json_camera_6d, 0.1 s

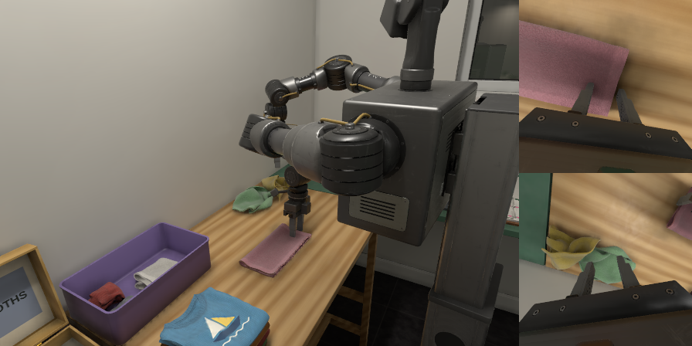R 71 -42 1383, 4 93 37, 2 37 -93, 41. L 130 204 1207, 0 95 31, 56 -25 79, 42. Base. Camera 662, -4 -93 -37
{"right": {"position": [0.071, -0.042, 1.383], "rotation": [0.999, -0.046, 0.005, 0.022, 0.369, -0.929], "gripper": 0.041}, "left": {"position": [0.130, 0.204, 1.207], "rotation": [-0.828, -0.175, 0.532, 0.560, -0.251, 0.789], "gripper": 0.042}, "base": [0.000, 0.000, 0.000]}

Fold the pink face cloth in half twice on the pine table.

{"right": {"position": [0.072, -0.042, 1.383], "rotation": [0.999, -0.046, 0.006, 0.023, 0.369, -0.929], "gripper": 0.041}, "left": {"position": [0.131, 0.209, 1.209], "rotation": [-0.828, -0.175, 0.532, 0.561, -0.252, 0.789], "gripper": 0.042}, "base": [0.000, 0.000, 0.000]}
